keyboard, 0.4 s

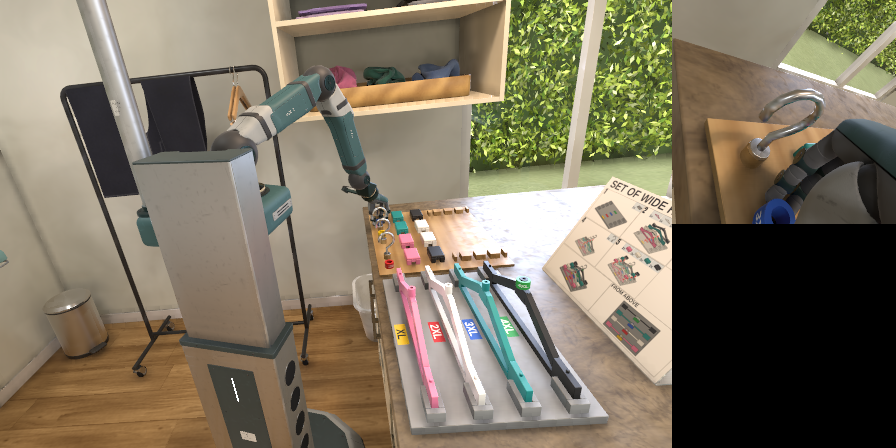R 109 579 1348, -4 100 5, 75 0 67, 22, tips 15 26 125, 21 62 126, 4 63 126. Base. Camera 603, -4 39 92, 99 10 0

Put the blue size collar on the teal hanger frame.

> r6 x17 thumb 0 9 -2 index -1 -5 -2 middle 0 -1 -1
